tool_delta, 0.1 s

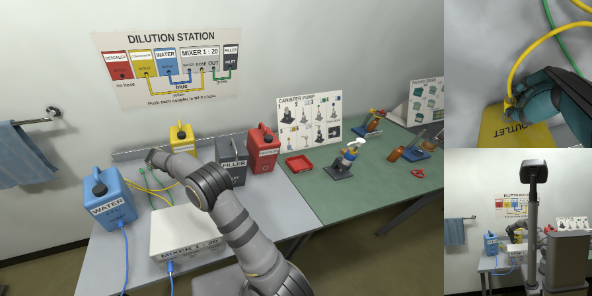R -176 605 554, 54 43 72, -49 86 -14, 10, tips 11 28 104, 22 51 106, 5 50 105. Base. Camera 658, 0 65 76, 100 0 0

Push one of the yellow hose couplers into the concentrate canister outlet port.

R499500505500500500490t505519493i496486495m500493497 B500500500
